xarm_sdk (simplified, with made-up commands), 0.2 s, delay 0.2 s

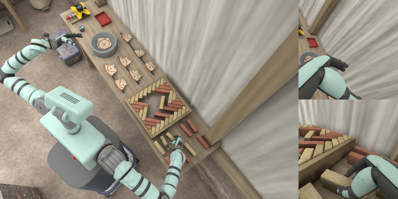R 401 -363 845, 6 59 -81, 99 -10 0, 12, tips 13 21 104, 13 56 105, 5 37 62. L 377 332 1322, 56 -82 -10, -74 -55 38, 81, tips 13 10 103, 18 -89 104, 3 -89 105. Base. Camera 20 -487 2343, 30 26 -92, 65 -76 0
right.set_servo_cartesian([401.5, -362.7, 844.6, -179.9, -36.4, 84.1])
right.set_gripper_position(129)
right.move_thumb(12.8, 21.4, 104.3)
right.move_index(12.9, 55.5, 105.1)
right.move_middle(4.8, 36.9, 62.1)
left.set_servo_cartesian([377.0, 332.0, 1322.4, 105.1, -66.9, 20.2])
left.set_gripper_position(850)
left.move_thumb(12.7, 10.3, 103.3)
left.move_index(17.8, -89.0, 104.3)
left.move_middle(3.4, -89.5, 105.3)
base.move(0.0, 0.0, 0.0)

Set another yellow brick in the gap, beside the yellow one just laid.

right.set_servo_cartesian([401.0, -362.8, 847.2, -179.9, -36.4, 84.1])
right.set_gripper_position(0)
right.move_thumb(13.8, 28.4, 102.3)
right.move_index(14.1, 46.6, 103.1)
right.move_middle(4.9, 37.0, 56.8)
left.set_servo_cartesian([376.9, 332.0, 1322.5, 105.1, -66.9, 20.2])
base.move(0.0, -0.1, 0.0)
